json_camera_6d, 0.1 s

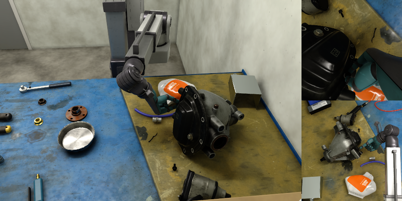R 99 15 928, 93 -6 35, -14 85 50, 0, tips 15 35 122, 16 59 122, 7 33 71, -8 29 64, -17 31 57. Camera 1703, 0 -73 -69
{"arm": {"position": [0.099, 0.015, 0.928], "rotation": [0.332, 0.515, -0.790, -0.137, 0.855, 0.500], "gripper": 0.000, "thumb": [0.015, 0.035, 0.122], "index": [0.016, 0.059, 0.122], "middle": [0.007, 0.033, 0.071], "ring": [-0.008, 0.029, 0.064], "little": [-0.017, 0.031, 0.057]}}

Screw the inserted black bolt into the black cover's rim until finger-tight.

{"arm": {"position": [0.100, 0.016, 0.929], "rotation": [0.332, 0.516, -0.790, -0.138, 0.855, 0.500], "gripper": 0.000, "thumb": [0.015, 0.036, 0.121], "index": [0.017, 0.058, 0.122], "middle": [0.007, 0.033, 0.073], "ring": [-0.008, 0.029, 0.067], "little": [-0.017, 0.031, 0.059]}}
